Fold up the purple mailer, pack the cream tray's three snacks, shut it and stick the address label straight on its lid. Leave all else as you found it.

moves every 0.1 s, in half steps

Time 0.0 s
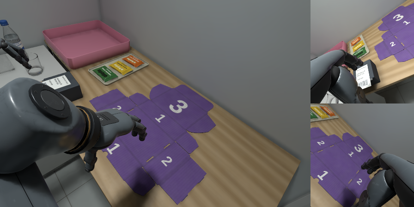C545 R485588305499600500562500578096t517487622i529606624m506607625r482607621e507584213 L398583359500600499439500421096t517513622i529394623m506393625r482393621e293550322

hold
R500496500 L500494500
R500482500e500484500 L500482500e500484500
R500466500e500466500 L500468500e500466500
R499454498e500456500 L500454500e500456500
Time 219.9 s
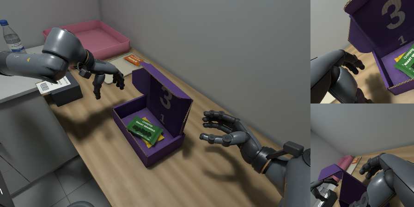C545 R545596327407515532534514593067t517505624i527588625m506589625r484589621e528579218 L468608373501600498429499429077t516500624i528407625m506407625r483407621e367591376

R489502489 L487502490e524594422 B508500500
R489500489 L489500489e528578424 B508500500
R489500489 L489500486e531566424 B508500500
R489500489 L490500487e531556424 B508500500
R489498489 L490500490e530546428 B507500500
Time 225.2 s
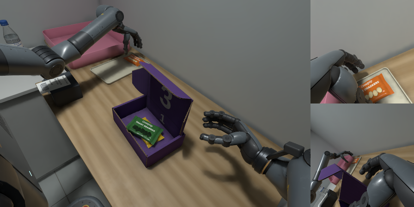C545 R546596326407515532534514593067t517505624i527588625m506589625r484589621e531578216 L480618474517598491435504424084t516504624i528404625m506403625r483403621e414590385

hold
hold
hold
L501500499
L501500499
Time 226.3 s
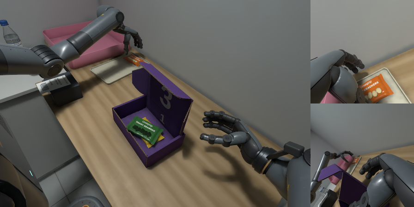C545 R546596327407515532534514593067t517505624i527588625m506589625r484589621e531578216 L481618474517598491435504424084t516504624i528404625m506403625r483403621e411590386

Le452482523
L499498501e453476524
Le456470524
Le458466523
Le462462521
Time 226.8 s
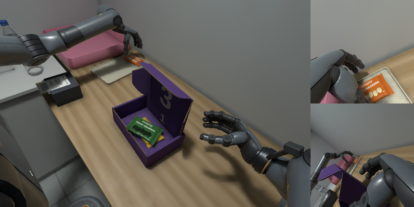C545 R546596327407515532534514593067t517505624i527588625m506589625r484589621e531578216 L481618474517598491435504424084t516504624i528404625m506403625r483403621e399583392

Le469460520
Le473458518
L499500501e482466513
Le492484506
hold
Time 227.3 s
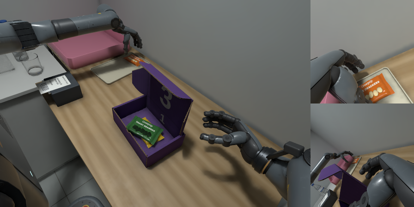C545 R546596327407515532534514593067t517505624i527588625m506589625r484589621e531578216 L481618474517598491435504424084t516504624i528404625m506403625r483403621e393574396

hold
hold
L504532507500498500500t501496500i500503500m500504500r500504500
L508562514t501497500i500501500m500500499
L510570516500498500500t500493501i500503501m500501500
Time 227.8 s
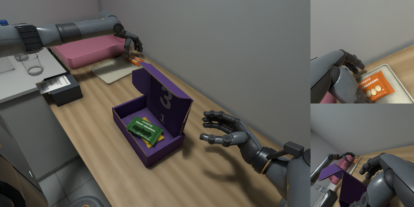C545 R546596327407515532534514593067t517505624i527588625m506589625r484589621e531578215 L482627476517598491436504424079t517500624i528405625m506405624r483406621e397576396

L507560513t500498500i500503500m500504500r500504500
L503548506500498500500t500493499i499509499m500510500r501509500
L500534500t500492499i499508499m500512500r501512500
L499518499t500490500i499510500m500512500r501512500
Lt500488500i499512500m500512500r501512500
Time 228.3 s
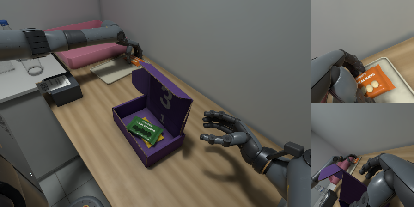C545 R546596326407515532534514593067t517505624i527588625m506589625r484589621e531578215 L483636477518598491437504423061t517494624i527417625m506416625r484417621e403579394

Lt500499500i499512500m500512500r500504500
Lt500495500i500501500m500500499r500501500
Lt500488500i500502500m500501499r500501500
Lt500483500i500504499m500502499r500502500
Lr500502500
hold
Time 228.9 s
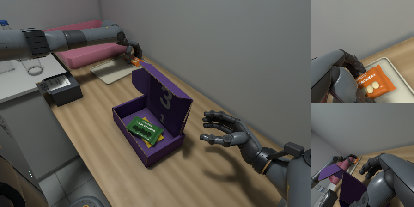C545 R546596326407515532534514593067t517505624i527588625m506589625r484589621e531578216 L483636477518598491437504423060t517494623i527419625m506418625r484419621e403579394

hold
Lr500502500
hold
hold
hold
hold
hold
L499506501
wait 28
L497486500
L496464496
L487454479501502501500r500502500
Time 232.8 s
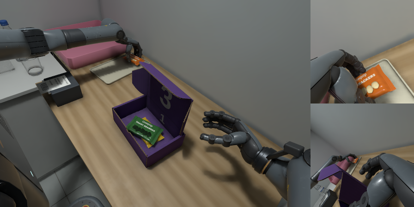C545 R546596327407515532534514593067t517505624i527588625m506589625r484589621e531578215 L482632477517598491437504423059t517494624i527419625m506418625r484418621e400578395

L475456455
L462460431501504501500
L455464415503506503500e393488489
L453468411501508504500
L453468411500508503500
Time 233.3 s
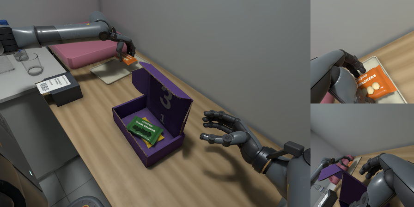C545 R546596327407515532534514593067t517505624i527588625m506589625r484589621e531578216 L472622459514599493433504426059t517494624i527418625m506418625r484418621e375576392

L455468412500506503500
L456468411500506506500
L461470409500508506500
L468472408501508504500
L475476407501506504500
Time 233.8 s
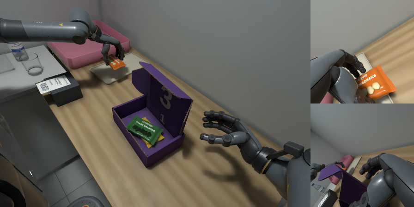C545 R546596327407515532534514593067t517505624i527588625m506589625r484589621e531578216 L461614434510599494429503430059t517494624i527419625m506418625r484418621e354566386

L480478407501506504500
L487480405501506504500
L494484404501506504500e479470487
L504488402500508506500e490478496
L510490408499508504500
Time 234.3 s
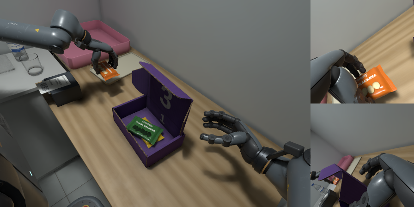C545 R546596327407515532534514593067t517505624i527588625m506589625r484589621e531578216 L458609408506600496424502434059t517493624i527419625m506418625r484418621e347558382

L509494438500504503500
L506498469
L504500484
L510498487501504499500e507562493
L513496487503504497500e523644472
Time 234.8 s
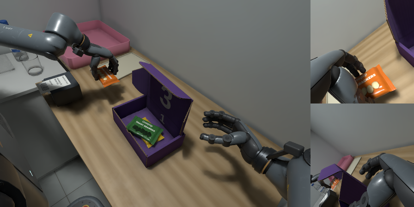C545 R546596327407515532534514593067t517505624i527588625m506589625r484589621e531578216 L460608398505600497423502437059t517493624i527419625m506418625r484418621e348564381

L507498487e547684445
L499502487497500503500e567680425
L497504486499500504500e569634428
L501504484e562592441
L504500484e562572446
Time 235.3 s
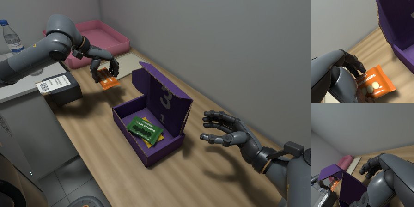C545 R546596327407515532534514593067t517505624i527588625m506589625r484589621e531578216 L461608394505600497422502437059t517493624i527419625m506418625r484418621e363604364

L504500484e559560449
L503500486e551544455
L504500487500502503500e547534459
L509500477r500502499e562538446
L518500453501502501500e592548411
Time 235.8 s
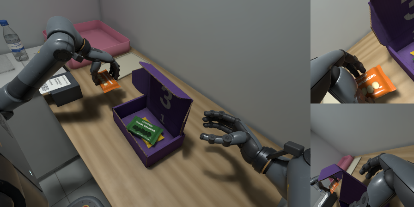C545 R546596327407515532534514593067t517505624i527588625m506589625r484589621e531578216 L462608390504600497422501438059t517493624i527419625m506418625r484418621e378617350

L528498435501504501500e601540394
L535498422500504503500e572518420
L541498419501504504500e534506460
L545500421r500501500e507500507
L550502425500502500500e496494547
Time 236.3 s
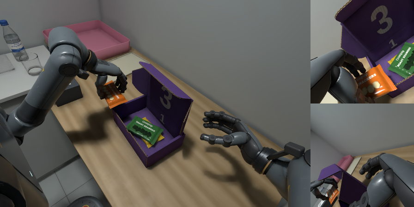C545 R546596326407515532534514593067t517505624i527588625m506589625r484589621e531578216 L472608370502600498420500440059t517493624i527418625m506418625r484418621e393622335

L552504428500502500500e506492559
L555506431499502501500e530492535
L561506431499502501500
L562504432
L543502455
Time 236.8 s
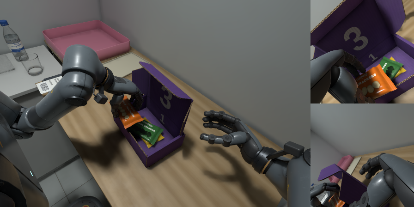C545 R546596327407515532534514593067t517505624i527588625m506589625r484589621e531578216 L488609350500600499419499441059t517493624i527418625m506418625r484418621e402621342

L517500483
hold
hold
hold
hold
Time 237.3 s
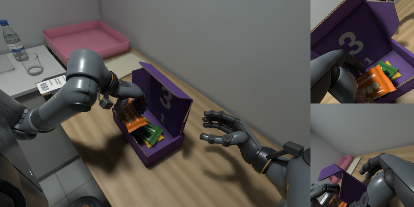C545 R546596327407515532534514593067t517505624i527588625m506589625r484589621e531578216 L490609348501600498419499441059t517493624i527418625m506418625r484418621e404621341

hold
hold
hold
hold
hold
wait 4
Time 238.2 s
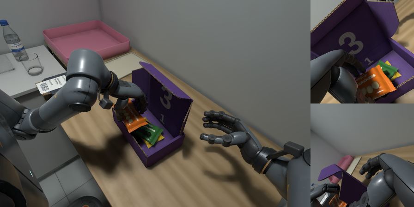C545 R546596327407515532534514593067t517505624i527588625m506589625r484589621e531578216 L490609348501600498419499441059t517493624i527418625m506418625r484418621e404621341

hold
L533508504e517490528
L564520507e531480557
L566532510e524476564
L552544510e510484544
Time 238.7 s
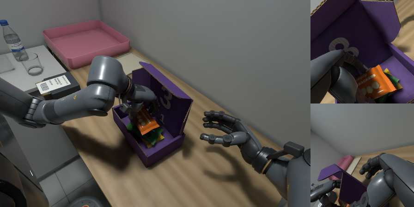C545 R546596327407515532534514593067t517505624i527588625m506589625r484589621e531578216 L500613349500600498419499441059t517493624i527418625m506418625r484418621e409617350

L533552507
L516554504
L504552501
L501542501
L500524500t500491500i500502500m500501500r500499500
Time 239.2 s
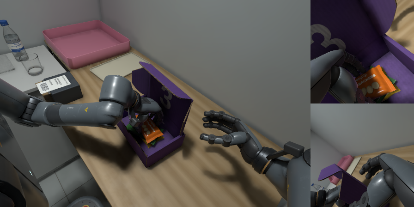C545 R546596327407515532534514593067t517505624i527588625m506589625r484589621e531578216 L505628350500600498419499441059t517493624i527418625m506417625r484418621e405618352

L500506500t500499500i500496500m500496500r500495500
Lt500504500i501492500m500492500r499492500
Lt500505500i501492500
hold
Li500498500
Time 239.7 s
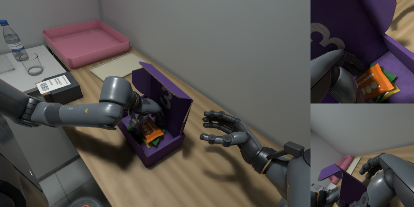C545 R546596327407515532534514593067t517505624i527588625m506589625r484589621e531578216 L505628350501600498419499441072t517497624i528409625m506409625r483409621e405618352

hold
hold
hold
hold
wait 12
L496460499
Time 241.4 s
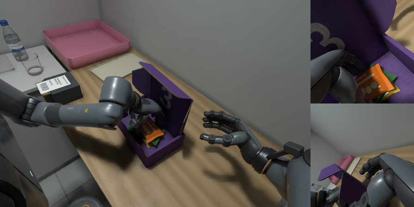C545 R546596327407515532534514593067t517505624i527588625m506589625r484589621e531578216 L505627350500600498419499441073t516498624i528409625m506409625r483409621e405618352

L489424497
L476424496
L462444496
L449460497e486500508
L443472497
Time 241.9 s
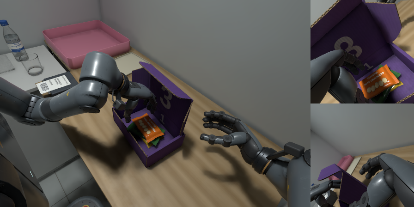C545 R546596327407515532534514593067t517505624i527588625m506589625r484589621e531578216 L496610349501600498419500441073t516498624i528409625m506409625r483409621e407617353

L465486499
L487496499
hold
hold
L501500501
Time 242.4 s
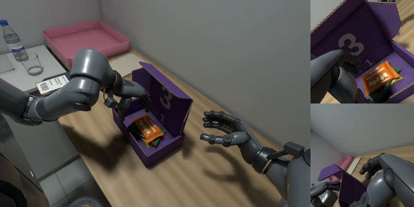C545 R546596327407515532534514593067t517505624i527588625m506589625r484589621e531578216 L493609349500600498419499441073t516498624i528409625m506409625r483409621e405617353

R500498503 L503500503 B499500500
R506500506 L507500507 B496500500
R510500510 L510500510 B493500500
R513498513 L513498513 B490500500
R516498516 L516498516 B489500500
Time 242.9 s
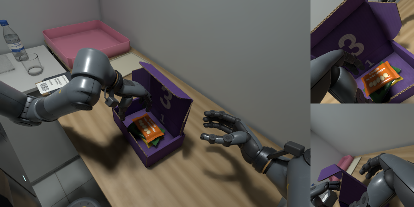C545 R546596327406515532534514593067t517505624i527588625m506589625r484589621e530579216 L493609349500600498419499441073t516498624i528409625m506409625r483409621e404617352

R518500518 L517500517 B487500500
R520500520 L520500520 B486500500
R521500521 L521500521 B485500500
R520498520 L520500520 B486500500
R518500518 L518500518 B487500500
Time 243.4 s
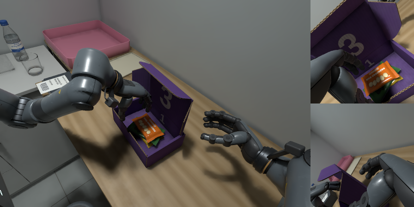C545 R546595327406515532534514593067t517505624i527588625m506589625r484589621e527580219 L493609349500600498419499441073t516498624i528409625m506409625r483409621e402615348

R516500518 L517500517 B488500500
R517500517 L516500516 B489500500
R513500513 L511500511 B491500500
R508500508 L508498508 B494500500
B497500500
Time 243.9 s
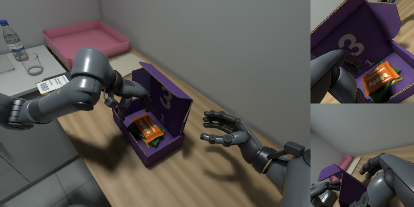C545 R546596327407515532534514593067t517505624i527588625m506589625r484589621e525581220 L493609349501600498419499441073t516498624i528409625m506409625r483409621e401614345

hold
R500500503 L501502501
hold
hold
hold
L465498521500498500500
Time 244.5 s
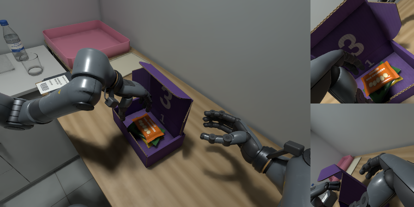C545 R546596327407515532534514593067t517505624i527588625m506589625r484589621e525581220 L493609349501600498419499441073t516498624i528409625m506409625r483409621e401614345

L433496544500496500500
L424496556500494500500
L428496561500490500500
L441496562503490500500
L452494562504492499500t500497500i500503500m500502500r500502500
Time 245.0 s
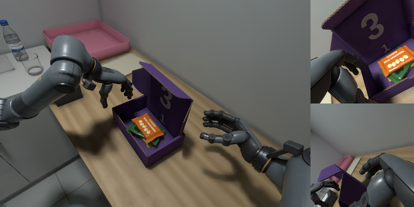C545 R546596327407515532534514593067t517505624i527588625m506589625r484589621e525581220 L475608364501600499423500436073t517498624i528409625m506409625r483409621e386616346

L462494558506502497500t500496500m500501500
L470492552508510497500t500498500i500502500m500502500
L480490542511520494500
L489490537514530492500
L494490531517536492500
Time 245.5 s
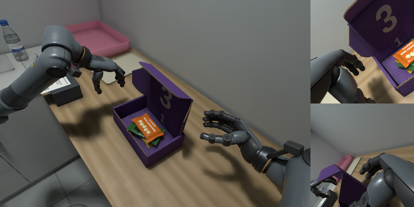C545 R546596327407515532534514593067t517505624i527588625m506589625r484589621e525581220 L468606378507599507415510448068t517495624i527411625m506411625r484411621e374615349

L497490528518540490500
L499490527518542490500
L497490528516540490500
L499488530516540490500
L499490530517542492500
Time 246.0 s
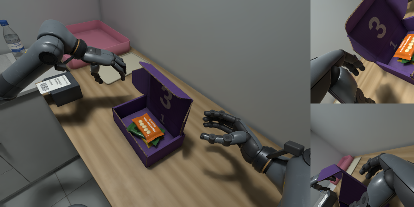C545 R546596327407515532534514593067t517505624i527588625m506589625r484589621e525581220 L468603386521596518404524486068t517495624i527411625m506411625r484411621e364611352

L499490530518542490500
L497490528517540489500
L497490528514538492500
L500490528510536493500
L503492525504532496500
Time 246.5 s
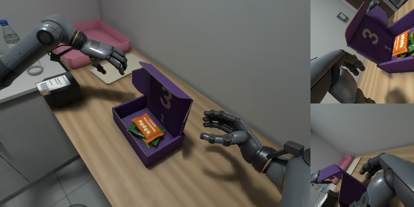C545 R546596327407515532534514593067t517505624i527588625m506589625r484589621e525581220 L468600394537591521409531526068t517495624i527411625m506411625r484411621e360605358

L506492523500528497500
L508492520493524499500
L511492517486518503500
L513492516482512507500
L516494513476508510500
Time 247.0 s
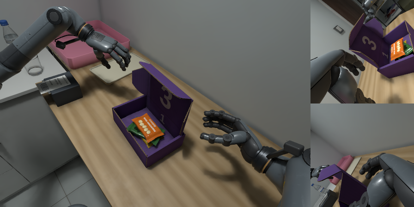C545 R546596327407515532534514593067t517505624i527588625m506589625r484589621e525581220 L471598399539592505415534541068t517495624i527411625m506411625r484411621e366600366

L517494509470504513500
L520494506465500515500
L523496506462496518500
L523498506460494520500
L523498506460494520500
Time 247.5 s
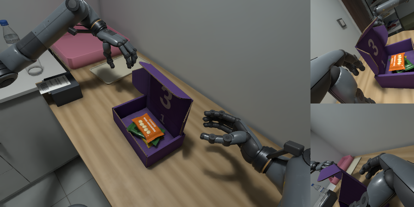C545 R546596327407515532534514593067t517505624i527588625m506589625r484589621e525581220 L476597400525593474410532530068t517495624i527411625m506411625r484411621e378594374

L523498506458494520500
L521498504459494521500
L521500504460494520500
L523500506460494520500
L521500504460494520500
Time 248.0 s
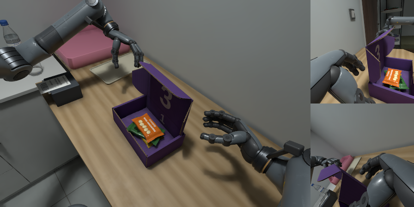C545 R546596327407515532534514593067t517505624i527588625m506589625r484589621e525581220 L482596400510579440403522514068t517495624i527411625m506411625r484411621e391588378

L521500504460494520500
L521502504460492520500
L521502504460492520500
L520502503459494518500
L521502501459494518500
